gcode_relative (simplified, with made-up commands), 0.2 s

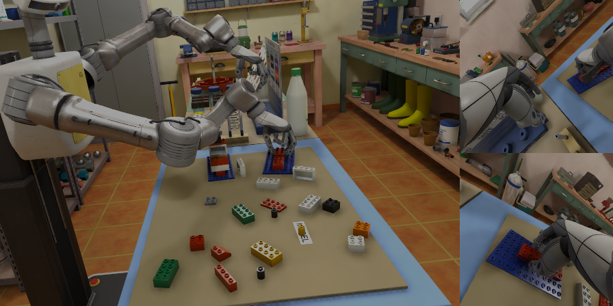R 742 -11 43, 0 0 -100, 97 -25 0, 25, tips 15 31 133, 27 72 135, 8 73 135, -11 47 60. L 683 200 228, 0 -1 -100, -98 21 0, 44, tips 14 -21 134, 26 -81 135, 7 -81 135, -11 -44 71. Base. Camera 575 -1170 520, 0 93 -37, 99 -4 -9

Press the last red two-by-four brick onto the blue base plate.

T1 G91 G1 X-0.1 Y0.1 Z-3.4 A0.0 B0.0 C0.0 S10.3
T2 G91 G1 X0.0 Y0.0 Z0.0 A0.0 B0.0 C0.0 S43.9
